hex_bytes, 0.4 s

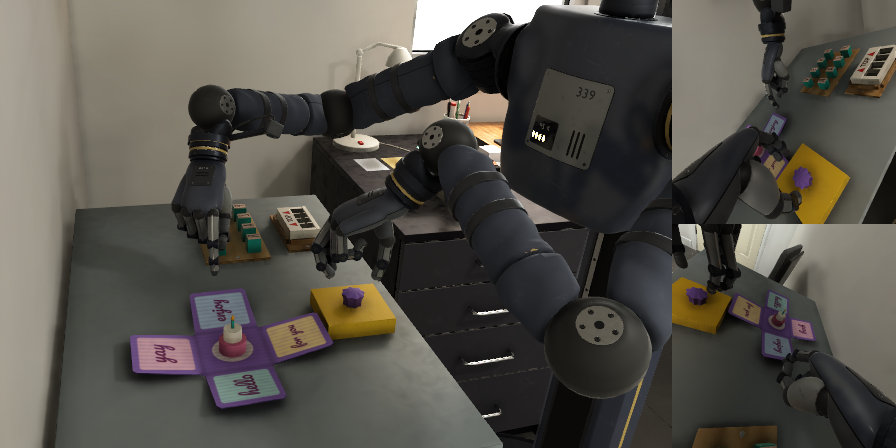R -158 469 910, 8 99 6, -10 7 -99, 0, tips 33 78 94, 29 110 121, 6 40 64, -10 38 59, -22 37 55. L 55 435 804, -1 100 0, 99 0 -11, 50, tips 15 -14 124, 24 -79 126, 7 -80 126, -10 -40 66, -21 -39 59. Base. Camera 519, 3 41 91, 100 -7 0

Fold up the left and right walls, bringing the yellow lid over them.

80380A839800800800FFF8008008008008008008008008008008008008008008008168218028008008007B7800800800800800800800800800800800800800800800800800800
